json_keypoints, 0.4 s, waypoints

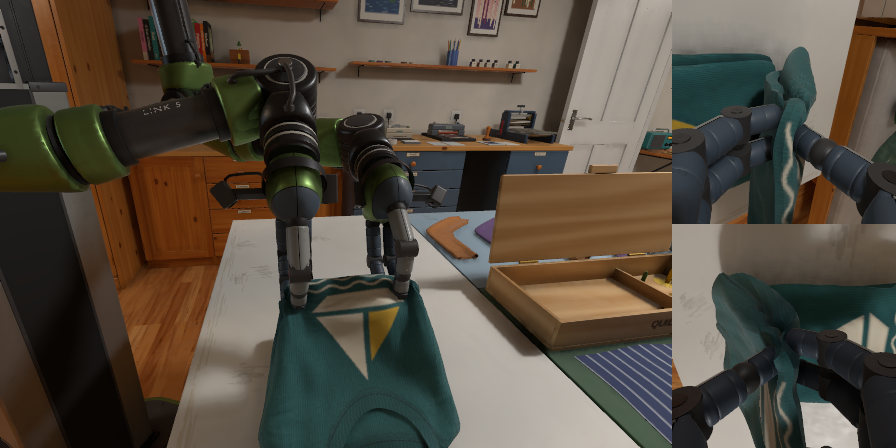R 451 -72 150, 10 -19 -98, -42 88 -22, 1, tips 0 -9 142, 12 9 144, -12 10 145. L 557 -22 148, 26 -53 -81, 35 -73 59, 2, tips 0 9 142, 12 -10 145, -12 -9 145. Base. Camera 569 -366 362, -23 90 -37, 96 26 3
{"right": {"points": [439.3, -49.0, 266.7, 455.6, -81.7, 151.9, 446.7, -63.0, 147.2], "thumb": [0.0, -8.6, 142.2], "index": [11.5, 9.5, 144.4], "middle": [-11.5, 10.1, 144.9]}, "left": {"points": [525.6, 41.9, 244.9, 560.4, -29.8, 154.5, 552.8, -14.1, 141.7], "thumb": [0.0, 9.4, 142.3], "index": [11.5, -9.5, 144.7], "middle": [-11.5, -9.1, 144.7]}, "base": [0.0, 0.0, 0.000]}

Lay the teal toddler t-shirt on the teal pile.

{"right": {"points": [419.3, -0.5, 222.4, 439.6, -42.9, 111.5, 431.4, -25.8, 105.3], "thumb": [0.0, 9.6, 132.1], "index": [11.5, -4.8, 137.9], "middle": [-11.5, -5.2, 137.7]}, "left": {"points": [504.9, 90.2, 196.6, 542.8, 10.5, 114.7, 536.5, 23.9, 101.2], "thumb": [0.0, -8.1, 132.6], "index": [11.5, 5.0, 137.8], "middle": [-11.5, 5.5, 137.9]}}
